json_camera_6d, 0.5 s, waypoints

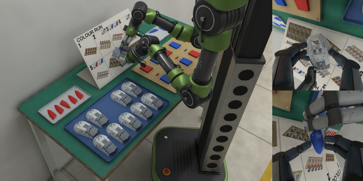R -73 -217 1497, -42 89 18, -5 17 -98, 30, tips 0 -24 129, 12 24 131, -12 23 131. L -48 -177 1500, -28 0 96, -68 70 -20, 54, tips 0 36 145, 12 -35 146, -12 -35 146. Base. Camera 1050, 0 -71 -70
{"right": {"position": [-0.073, -0.217, 1.497], "rotation": [0.905, 0.424, 0.032, -0.047, 0.174, -0.984], "gripper": 0.030, "thumb": [0.000, -0.024, 0.129], "index": [0.012, 0.024, 0.131], "middle": [-0.012, 0.023, 0.131]}, "left": {"position": [-0.048, -0.177, 1.500], "rotation": [0.673, 0.711, 0.202, -0.683, 0.703, -0.199], "gripper": 0.054, "thumb": [0.000, 0.036, 0.145], "index": [0.012, -0.035, 0.146], "middle": [-0.012, -0.035, 0.146]}, "base": [0.000, 0.000, 0.000]}

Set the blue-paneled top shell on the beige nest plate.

{"right": {"position": [-0.069, -0.242, 1.489], "rotation": [0.907, 0.418, 0.051, -0.017, 0.157, -0.988], "gripper": 0.031, "thumb": [0.000, -0.024, 0.129], "index": [0.012, 0.025, 0.131], "middle": [-0.012, 0.024, 0.131]}, "left": {"position": [-0.049, -0.177, 1.500], "rotation": [0.673, 0.712, 0.203, -0.683, 0.703, -0.198], "gripper": 0.039, "thumb": [0.000, 0.016, 0.141], "index": [0.012, -0.021, 0.143], "middle": [-0.012, -0.018, 0.142]}, "base": [0.000, 0.000, 0.000]}
